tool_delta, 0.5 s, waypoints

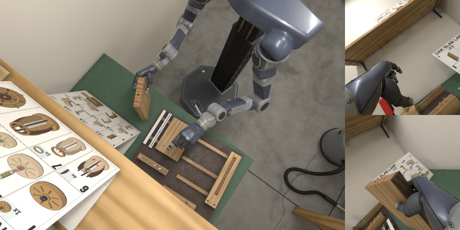R -151 1035 373, -11 33 -94, -99 -7 9, 22, tips 15 26 124, 21 63 126, 4 63 125, -13 62 123, -28 60 109. L 10 993 107, -60 60 -53, 47 80 38, 53, tips 15 0 124, 16 -93 125, 6 -44 74, -10 -40 66, -21 -39 60. Base. Camera 2103, 0 97 24, 100 0 0

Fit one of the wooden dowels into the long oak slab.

R500499499499500500486t502537484i499478491m501489496r501496499l501499500 L490507566474475490467t500478500i500525500m500500501r500500501l500500500 B500500500
